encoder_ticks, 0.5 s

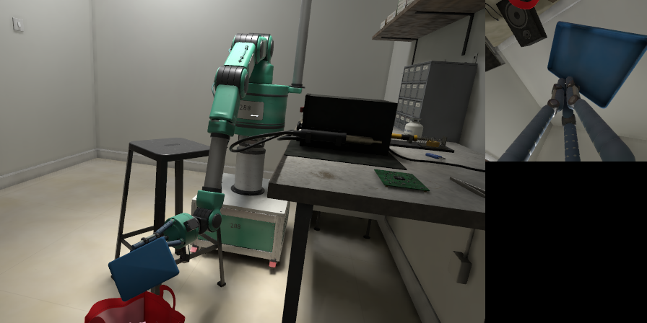R joints 0 97 15 48 23 -73 -29, 1032 -109 464, 93 -37 2, 35 86 -37, 4. Torso joints 52. Camera 1762 312 938, -95 -19 -24, -22 97 8
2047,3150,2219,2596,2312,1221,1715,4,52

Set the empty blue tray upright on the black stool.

2053,3068,2249,2673,2287,1218,1694,0,52
